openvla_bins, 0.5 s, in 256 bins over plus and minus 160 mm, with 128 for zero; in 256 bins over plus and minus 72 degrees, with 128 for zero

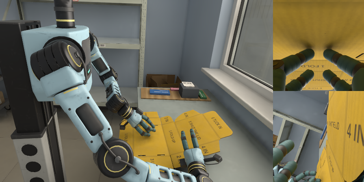R 222 206 757, 10 -44 89, 35 86 38, 72, tips 18 -43 131, 19 45 131, -19 45 131, -19 -43 131. L 67 191 895, 74 61 27, -1 -38 92, 12, tips 18 14 131, 19 -14 130, -19 -15 131, -19 15 131. Base. Camera 1331, 3 -92 -38

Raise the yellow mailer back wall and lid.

97 112 120 129 133 90 157 128 128 128 128 127 128 128 126 128 128 128 128 128 129 129 128 128 128 31 128 128 128 128 128 128 128 128 128 128 128 128 128 128 128
